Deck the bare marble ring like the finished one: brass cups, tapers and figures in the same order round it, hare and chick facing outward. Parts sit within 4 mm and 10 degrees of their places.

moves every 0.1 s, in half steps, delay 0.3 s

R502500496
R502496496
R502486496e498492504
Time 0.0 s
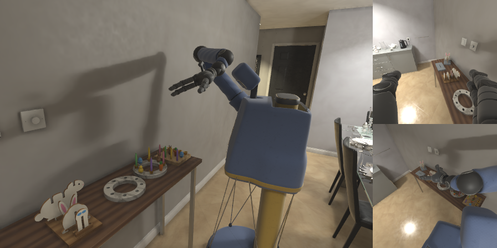C515 R500519493437537432430512571152t500408677i515590678m485590678e527470654

R502474496e498478504
R502466496e496468504
R502458496e498464504
R500448496e500462506
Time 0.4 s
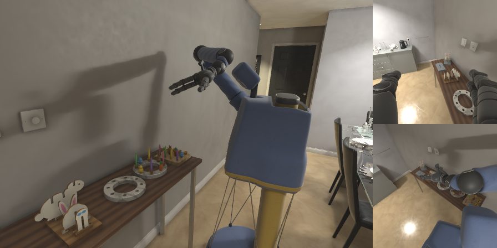C515 R500517493437537432430513571152t500408677i515590678m485590678e527469654

R500452496e500462506
R502460498e498464504
R502460496e496464504
R502460496e496464504
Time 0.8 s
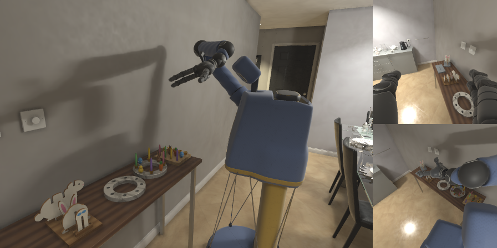C515 R500507493437537432430512571152t500408677i515590678m485590678e528460654

R502460496e496464504
R502458496e498464504
R502460496e498464504
R502462496e496464504
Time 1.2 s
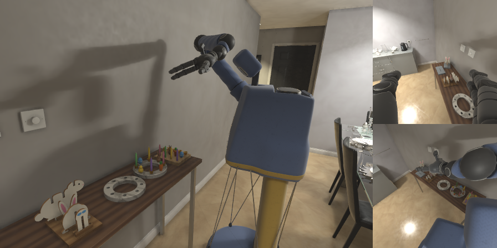C515 R500498493437537432430512571152t500408677i515590678m485590678e528451654

R502458496e496462504
R502456496e498462504
R502460496e498464504
R502462496e496466504
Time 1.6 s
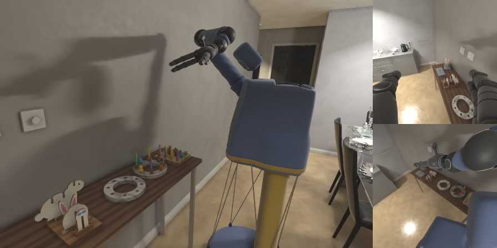C515 R500489493437537432430512571152t500408677i515590678m485590678e528442654

R502460496e496466504
R502460496e496464504
R502466496e494464502
R502478496e494472502
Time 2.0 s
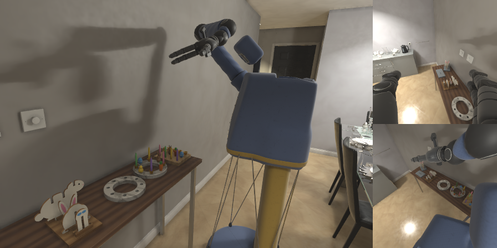C515 R500480493437537432430512571152t500408677i515590678m485590678e528433654

hold
hold
R500496496
hold
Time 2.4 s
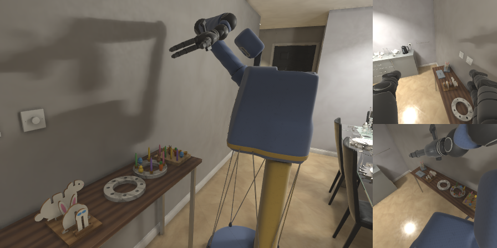C515 R501474493437537432430512571152t500408677i515590678m485590678e527425654

hold
hold
B499504500
B495511500
B491520500
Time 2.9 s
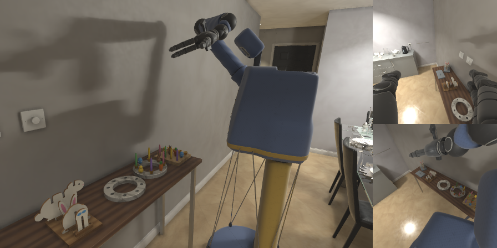C515 R500474493437537432430512571152t500408677i515590678m485590678e527425654

B488528500
B485536499
B482544499
B479550500
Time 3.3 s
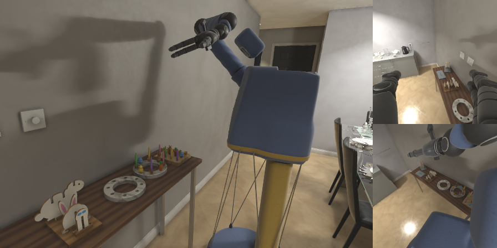C515 R500474489437537431430513571152t500408677i515590678m485590678e527425648

B477554500
B476558500
B475561500
B474562499
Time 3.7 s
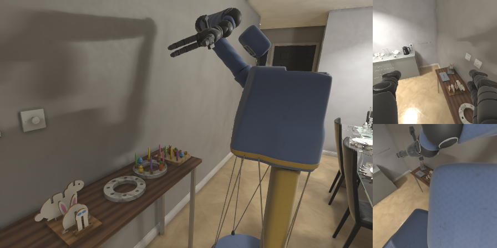C515 R501474467437537432430512571152t500408677i515590678m485590678e528425628

B474561499
B475559500
B477556500
B479551500
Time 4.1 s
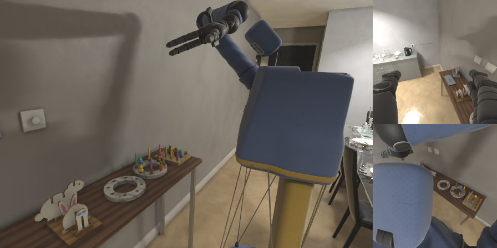C515 R502474439437537432431512571152t500408677i515590678m485590678e529425599

B481545500
B484539500
B487532499
B490523499
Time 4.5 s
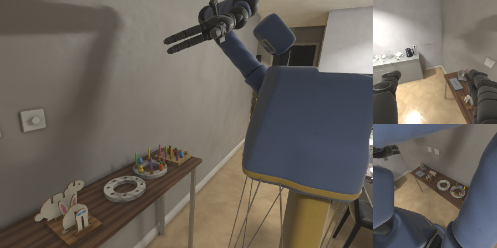C515 R502474411437537432431512571152t500408677i515590678m485590678e530425573

B494514500
hold
hold
hold
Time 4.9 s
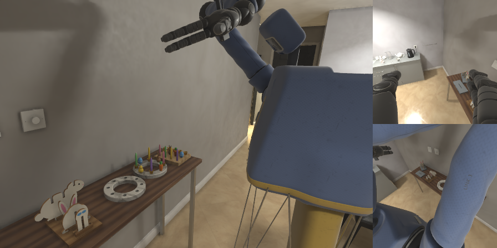C515 R502474395437538432431512571152t500408677i515590678m485590678e530425558

hold
hold
hold
hold
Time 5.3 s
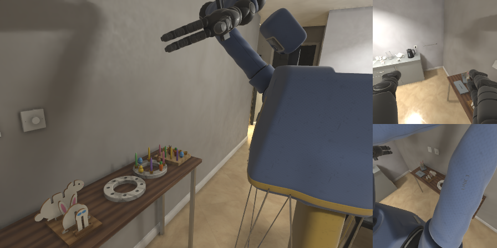C515 R502474396437537432431513571152t500408677i515590678m485590678e530425556

hold
hold
E490499
E464498
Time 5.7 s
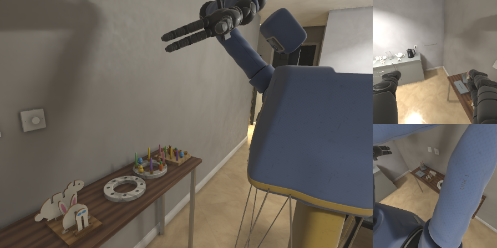C515 R503474395437537432431512571152t500408677i515590678m485590678e530425556

E431496
E404495
E393494
E403495
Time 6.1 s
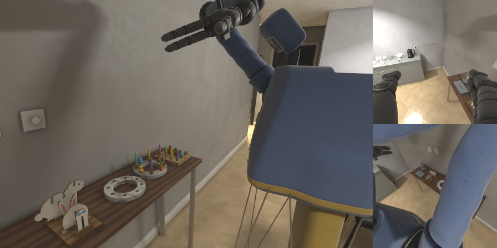C515 R503474395437537432431512571152t500408677i515590678m485590678e530425556

E431496
hold
hold
hold
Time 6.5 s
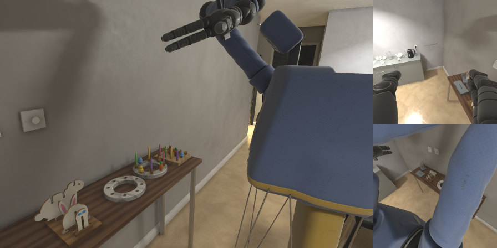C515 R503474395437537432431512571152t500408677i515590678m485590678e530425556

hold
hold
hold
R502498496t500501500i500499500m500499500
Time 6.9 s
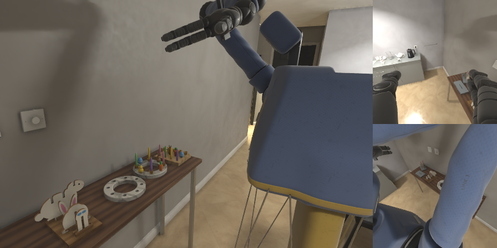C515 R503474395437537432431512571152t500408677i515590678m485590678e530425556

R503492501499502496500t500509500i500491500m500491500
R502486511498504489500t500512500i500488500m500488500
R501484535500508481500t500511499i500489499m500489499
R500486562501510473500t500508499i500490499m500490499
R501488585505510471500t500507500i500489500m500489500
R498488599507512471500t500506500i500488500m500488500
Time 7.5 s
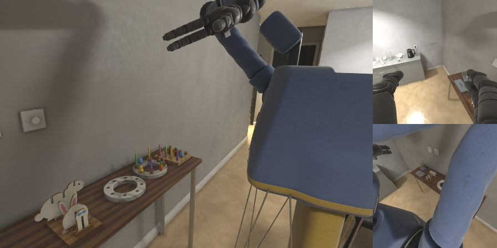C515 R503473396437539433432516572143t500416677i515582679m485582679e531425558

R499488604507512474500t500506500i500488500m500488500
R499490601507512474500t500507500i500488500m500488500
R499490601510514472500t500508500i500488500m500488500e540512572
R498490599514516467500t500508500i500488500m500488500e544502557
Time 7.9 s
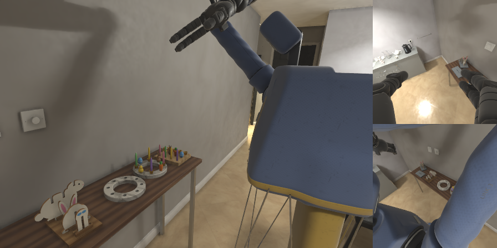C515 R502471415442553439443527577120t500426677i515568678m485568678e536427573

R500490598515520464500t500509500i500488500m500488500e550492544
R498490599516526463500t500509500i500488500m500488500e575470534
R499490601517528465500t500510500i500488500m500488500e597452525
R502490602517530467500t500510500i500488500m500488500e601448515
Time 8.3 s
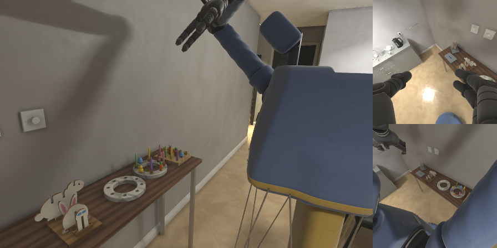C515 R502469439449569448458533584096t500435677i515554678m485554678e544430589

R500492603515534469500t500510500i500488500m500488500e603448507
R497492602513534472500t500511500i500488500m500488500e603448497
R496492603512536478500t500512500i500495500m500495500e598454493
R497494602511538481500t500512500i500495500m500495500e596458490
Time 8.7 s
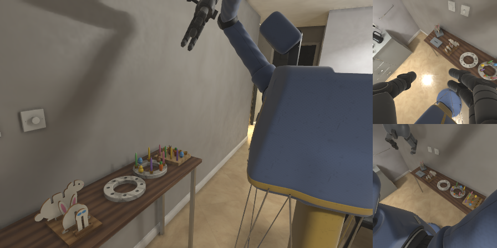C515 R502468463461585465484531594071t500446677i515540678m485540678e563422595

R499496604509538485500t500512500i500497500m500497500e586470496
R499496604505538490500t500504500i500499500m500499500e582478501
R497498605501540494500t500506499i500494499m500494499e572494515
R500502605499542496500t500504500i500499500m500499500e557508529
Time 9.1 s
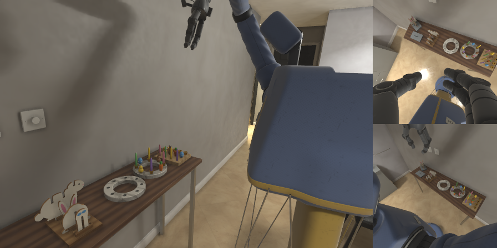C515 R501467487471594481515524596047t500460677i515530678m485530678e585412595

R500514605498544497500t500506499i500496499m500496499e562508529
R499522601496546498500t500514496i500491497m500491497e558512534
R502534594497546499500t500502500i500499500m500499500e537528545
R500546591497546499500i500504501m500504501e522538552
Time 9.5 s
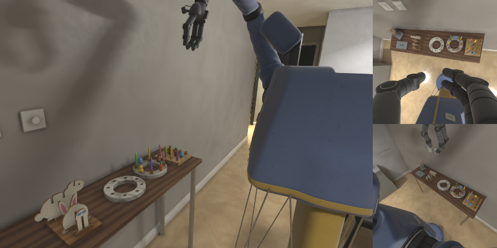C515 R501468511473596488544523587035t500468676i515526678m485526678e600411599

R496558586494548499500e516542554
R499566579494546499500i500504501m500504501e513544553
R500576569496544501500e509548554
R502582561496542501500e503550553
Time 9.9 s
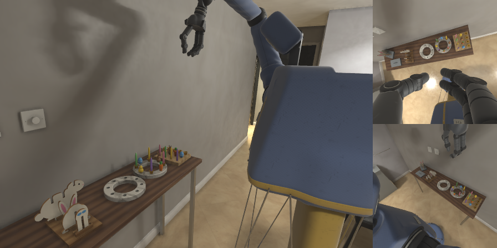C515 R501476534472596493572526565027t500474676i515523677m485523677e608417609

R503588553496542501500e500548548
R502592547496540501500e496548545
R501592542496538501500e495550544
R501594542496538501500e494552542
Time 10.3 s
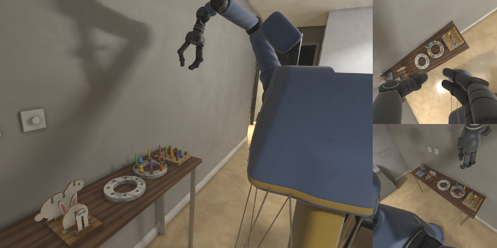C515 R500493551471596498589528535032t500472676i515527678m485527678e610427620

R502594544496538501500e494554542
R502594544494538502500e497554543
R502594544493536500500e497558543
R502592544491536501500e499562542
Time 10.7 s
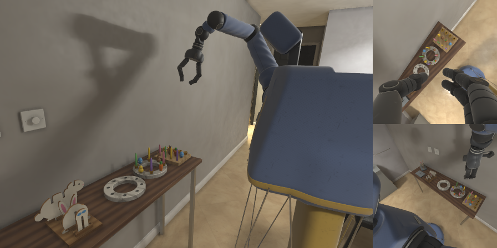C515 R500514562471596503596529505033t500472676i515527678m485527678e608437629

R500592543491536501500e500564540
R501594542490534499500e499564539
R501594542491534497500e499564539
R501592545491534497500e499564534
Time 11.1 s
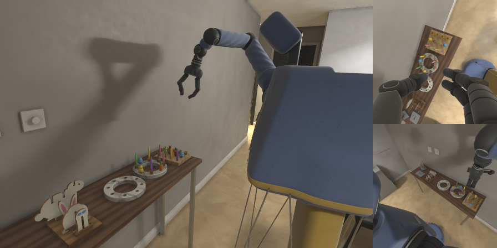C515 R500536573472596505593528476033t500472676i515527678m485527678e607449638

R501592545492532495500e499562532
R501592542492532495500e497558528
R501592542493532493500e493556526
R501592542495530492500
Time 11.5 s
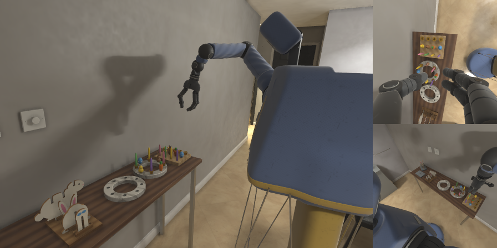C515 R500558584475597504583523450033t500472676i515527678m485527678e606462645

R500584540497524495500
R500574536498518497500
R501574535499518496500
R501584538501518494500
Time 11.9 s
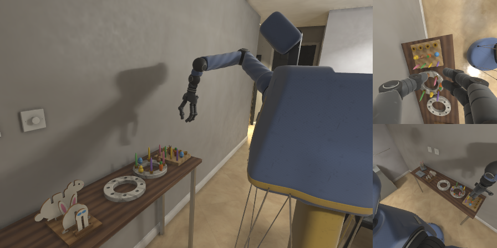C515 R500580594482598503570515430033t500472676i515527678m485527678e602473650

R499590542502518496500
R500594543502520496500e487548513
R502588539501522494500e480550510
R501576531502524496500e478562510
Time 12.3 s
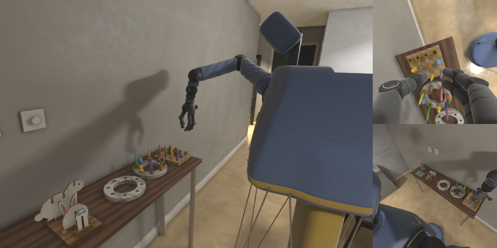C515 R500598603487599504559511420033t500472676i515527678m485527678e599483653

R500562522505520497500e479554509
R501544509503512498500e483532504
R500524500e491514501
hold
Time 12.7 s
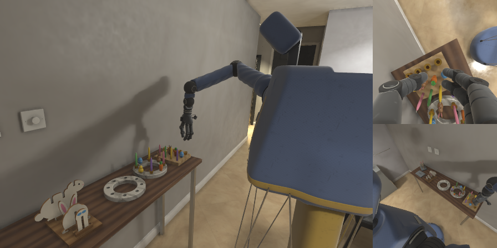C515 R500621613493599507544509411033t500472676i515527678m485527678e593497656

R502498496
hold
hold
hold
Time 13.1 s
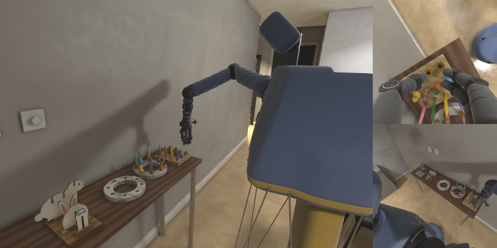C515 R499626614494599508541510409033t500472676i515527678m485527678e591498656

hold
R501494494
hold
hold
hold
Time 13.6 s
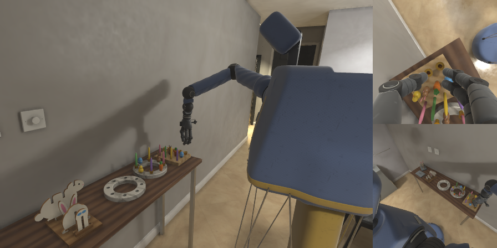C515 R500626614494599508541510409033t500472676i515527678m485527678e591498656

R508512497
R514530496
R511552495
R505566497e497560509
R503564498e495562508
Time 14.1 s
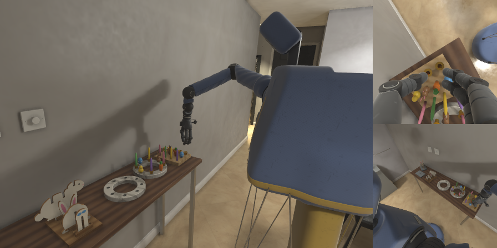C515 R500627614494599508541510409033t500472676i515527678m485527678e592499656

R503552498
R501536497
R502524496
R502510496
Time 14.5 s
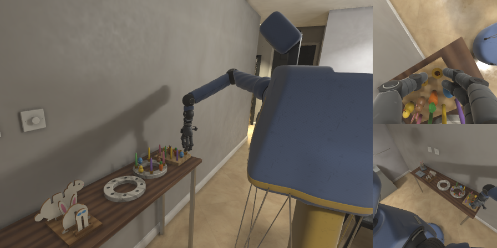C515 R502640614494599508541510409033t500472676i515527678m485527678e590509657

hold
hold
R501496497
R501496494
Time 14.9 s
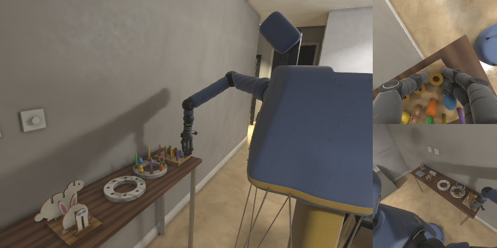C515 R502647613494599508541510409033t500472676i515527678m485527678e589512657

hold
hold
R501496497
hold
Rt500504500i500496500m500496500
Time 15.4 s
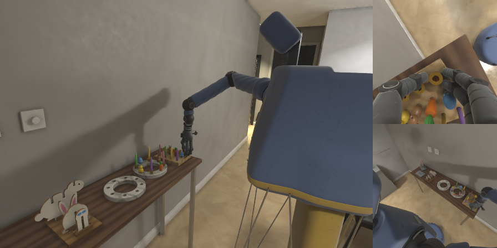C515 R502647613494599508541510409033t500472676i515527678m485527678e589512657

Ri500495500m500495500
Rt500504500i500495500m500495500
Rt500504500i500495500m500495500
Rt500504500i500495500m500495500
Rt500501500i500495500m500495500
Rt500501500i500499500m500499500
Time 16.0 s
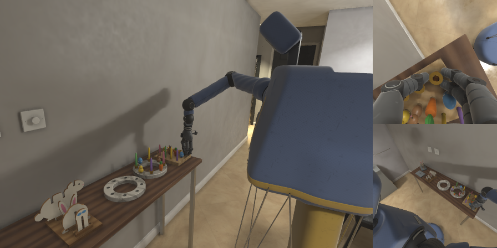C515 R502647613494599508541510409024t500476676i515523678m485522678e589512657

Rt500504499i500498499m500498499
R501494497t500506498
R501484497t500506498i500497499m500496499
R502472496
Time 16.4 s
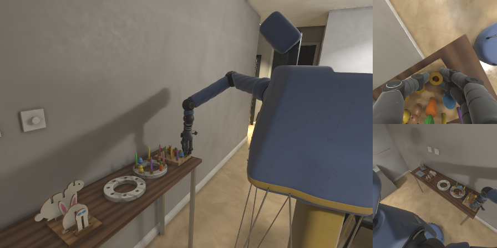C515 R502647613494599508541510409020t500477677i515519678m485520678e589512657

R502456496
R499442496i500497499m500496499e514472500
R494428487i500497499
R488418474
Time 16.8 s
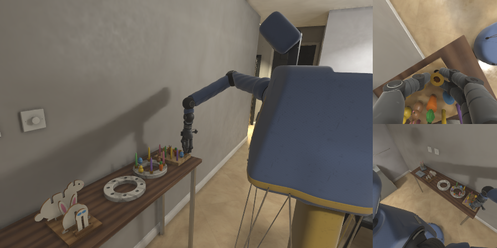C515 R502643613493599508541510409016t500480676i515519678m485519678e590511657

R477422453501496502500
R465428435503494505500e457462482
R457440423505492508500e449460481
R454446418504490514500e450470478
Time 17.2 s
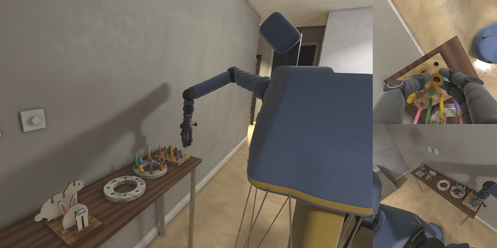C515 R499627609492599508541511409016t500480676i515518678m485519678e591504657

R456458414504490517500e454480480
R455464413502488518500e454486480
R452472412501488516500e447488477
R451478410500488514500e438492471
